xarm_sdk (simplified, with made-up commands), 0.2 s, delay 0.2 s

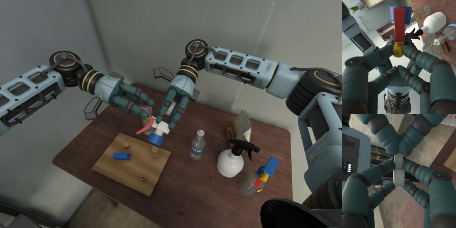R 391 -125 308, -57 70 -44, 59 -2 -81, 6, tips 18 -11 130, 19 11 130, -19 13 130, -19 -13 130. L 429 -91 335, -60 -71 -36, 56 -5 -83, 9, tips 19 11 130, 19 -14 131, -19 -4 130, -19 5 130. Base. Head -23 47. Camera 128 -32 639, 63 -26 -73, -39 -92 0
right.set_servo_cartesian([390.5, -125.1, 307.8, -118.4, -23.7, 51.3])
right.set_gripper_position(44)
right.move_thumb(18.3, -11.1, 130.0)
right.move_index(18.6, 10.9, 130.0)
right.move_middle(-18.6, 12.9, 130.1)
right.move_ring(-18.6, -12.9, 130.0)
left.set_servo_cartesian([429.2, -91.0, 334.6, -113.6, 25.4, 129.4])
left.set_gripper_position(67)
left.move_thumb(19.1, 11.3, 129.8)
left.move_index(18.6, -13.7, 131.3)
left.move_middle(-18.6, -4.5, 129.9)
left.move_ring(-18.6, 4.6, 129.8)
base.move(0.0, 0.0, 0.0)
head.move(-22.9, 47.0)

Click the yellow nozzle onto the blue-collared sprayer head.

right.set_servo_cartesian([391.9, -123.5, 309.2, -118.5, -23.9, 51.1])
right.set_gripper_position(0)
right.move_thumb(16.9, 12.4, 117.4)
right.move_index(21.6, -27.0, 101.0)
right.move_middle(-16.6, -31.1, 89.2)
right.move_ring(-16.6, 31.1, 89.0)
left.set_servo_cartesian([422.6, -99.3, 330.2, -113.5, 25.4, 129.6])
left.set_gripper_position(0)
left.move_thumb(18.2, -18.5, 111.0)
left.move_index(18.6, 32.3, 93.3)
left.move_middle(-18.6, 34.5, 93.6)
left.move_ring(-18.6, -34.4, 93.5)
base.move(0.2, -0.1, 0.0)
